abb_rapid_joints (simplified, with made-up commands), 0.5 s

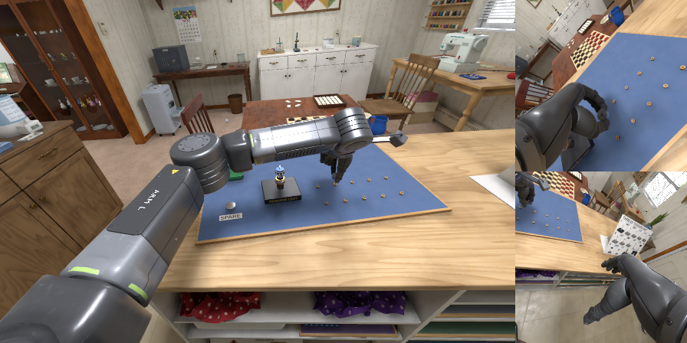R joints 9 130 28 120 111 -62 47, 428 -264 300, 0 0 -100, 100 0 0, 96, tips 15 -12 123, 21 106 124, 4 106 125, -13 107 122, -28 104 102. L joints 102 22 -88 74 56 -83 74, 678 126 102, 0 1 -100, -94 -35 0, 18, tips 15 -31 124, 23 -63 125, 7 -65 124, -11 -43 56, -22 -42 51. Torso joints 191. Base. Head 31 29. Camera 160 53 492, 66 46 -60, 52 -85 -8
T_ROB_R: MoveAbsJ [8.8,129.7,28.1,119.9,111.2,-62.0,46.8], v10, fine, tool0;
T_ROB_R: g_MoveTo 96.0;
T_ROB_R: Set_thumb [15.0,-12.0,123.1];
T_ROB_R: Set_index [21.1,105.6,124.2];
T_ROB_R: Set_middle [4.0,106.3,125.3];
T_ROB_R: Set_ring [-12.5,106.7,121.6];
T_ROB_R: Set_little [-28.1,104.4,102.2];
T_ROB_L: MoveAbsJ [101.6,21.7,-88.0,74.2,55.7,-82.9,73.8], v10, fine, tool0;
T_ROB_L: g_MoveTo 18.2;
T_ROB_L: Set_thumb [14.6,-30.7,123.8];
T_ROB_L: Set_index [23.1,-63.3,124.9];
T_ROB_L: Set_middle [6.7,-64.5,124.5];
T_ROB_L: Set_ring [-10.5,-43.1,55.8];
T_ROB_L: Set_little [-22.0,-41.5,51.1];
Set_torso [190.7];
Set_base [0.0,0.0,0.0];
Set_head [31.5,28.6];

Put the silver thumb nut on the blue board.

T_ROB_R: MoveAbsJ [8.8,129.7,28.2,119.9,111.3,-62.0,46.7], v10, fine, tool0;
T_ROB_L: MoveAbsJ [97.6,12.9,-87.8,63.9,54.3,-74.2,65.8], v150, fine, tool0;
T_ROB_L: g_MoveTo 3.7;
T_ROB_L: Set_thumb [15.6,-41.2,120.9];
T_ROB_L: Set_index [22.4,-59.4,123.8];
T_ROB_L: Set_middle [6.5,-59.5,122.7];
T_ROB_L: Set_ring [-10.8,-43.4,55.3];
T_ROB_L: Set_little [-21.5,-41.5,51.2];
Set_base [-0.1,0.0,0.0];
